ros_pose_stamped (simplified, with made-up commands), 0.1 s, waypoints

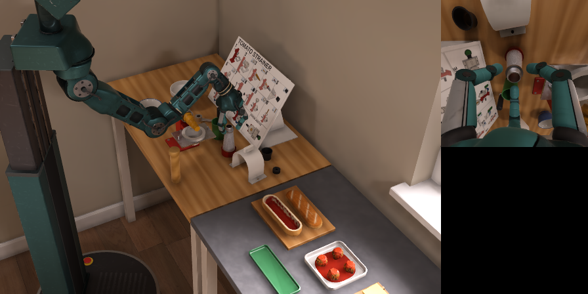R 547 240 991, 0 0 -100, -100 2 0, 49, tips 0 -33 152, 29 17 152, -29 17 152. Base. Camera 563 -1535 2335, -2 77 -63, 100 3 0
pose: {position: {x: 0.5472, y: 0.2397, z: 0.9911}, orientation: {x: 0.700, y: -0.714, z: 0.000, w: 0.002}}
gripper: {position: 0.0495}
thumb: {thumb_x: 0.0000, thumb_y: -0.0329, thumb_z: 0.1522}
index: {index_x: 0.0287, index_y: 0.0166, index_z: 0.1523}
middle: {middle_x: -0.0286, middle_y: 0.0165, middle_z: 0.1521}
base: {forward: 0.0000, left: 0.0000, turn_left: 0.000}

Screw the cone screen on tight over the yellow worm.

pose: {position: {x: 0.5471, y: 0.2399, z: 0.9912}, orientation: {x: 0.700, y: -0.714, z: 0.003, w: -0.002}}
gripper: {position: 0.0489}
thumb: {thumb_x: 0.0000, thumb_y: -0.0304, thumb_z: 0.1522}
index: {index_x: 0.0262, index_y: 0.0152, index_z: 0.1523}
middle: {middle_x: -0.0266, middle_y: 0.0156, middle_z: 0.1521}
base: {forward: 0.0000, left: 0.0000, turn_left: 0.001}
